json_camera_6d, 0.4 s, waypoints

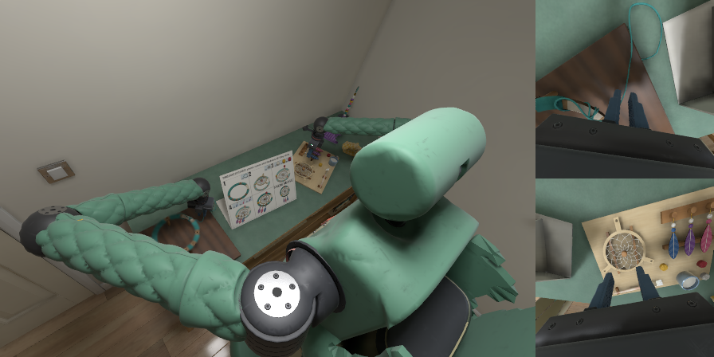R 252 -150 1435, -16 63 76, 47 -63 62, 40. L -318 169 1172, -16 63 76, 99 14 9, 15. Base. Camera 1130, 16 -63 -76
{"right": {"position": [0.252, -0.150, 1.435], "rotation": [-0.868, -0.457, 0.195, 0.470, -0.629, 0.620], "gripper": 0.040}, "left": {"position": [-0.318, 0.169, 1.172], "rotation": [0.052, -0.766, 0.641, 0.986, 0.141, 0.089], "gripper": 0.015}, "base": [0.000, 0.000, 0.000]}

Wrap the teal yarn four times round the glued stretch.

{"right": {"position": [0.251, -0.150, 1.435], "rotation": [-0.868, -0.457, 0.195, 0.470, -0.628, 0.620], "gripper": 0.040}, "left": {"position": [-0.323, 0.196, 1.208], "rotation": [0.052, -0.765, 0.642, 0.986, 0.141, 0.089], "gripper": 0.015}, "base": [0.000, 0.000, 0.000]}
